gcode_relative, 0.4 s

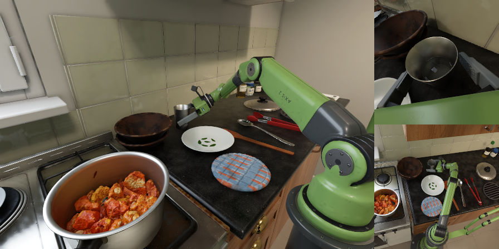R 602 -100 41, 51 70 -50, 81 -58 0, 103. Camera 11 405 370, 66 -62 -42, -69 -73 -2

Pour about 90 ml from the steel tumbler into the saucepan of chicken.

G91 G1 X1.4 Y2.0 Z-2.0 A0.1 B0.2 C0.2 S81.3
